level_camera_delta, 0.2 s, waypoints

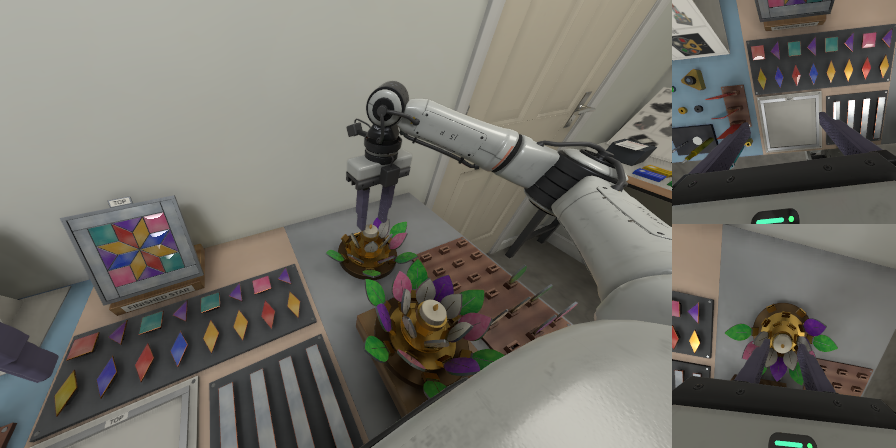R 89 356 421, 0 100 1, 89 -1 46, 51. L -366 259 47, 0 100 0, 90 0 45, 128. Base. Camera 478, 0 66 75, 100 0 0

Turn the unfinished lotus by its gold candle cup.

R499509499500500501500 L500500500 B500500500
